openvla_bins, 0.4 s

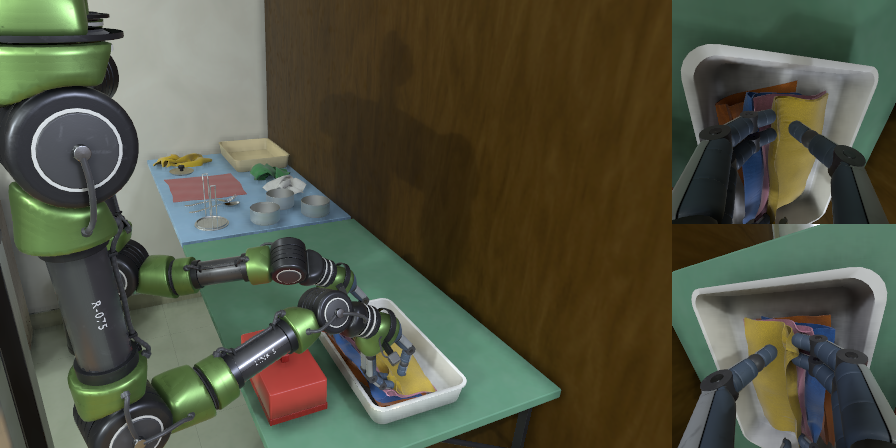R 112 292 1004, 31 80 51, -86 47 -20, 15, tips 0 -16 145, 12 17 147, -12 15 146. L 35 221 1167, 31 80 51, 86 -46 20, 13, tips 0 14 145, 12 -17 146, -12 -15 146. Base. Camera 1523, 3 -92 -40

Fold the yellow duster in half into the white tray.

120 121 121 118 119 149 39 128 130 128 128 128 128 128 127 128 120 121 121 118 118 149 40 128 125 127 128 128 128 128 128 128 128 128 128
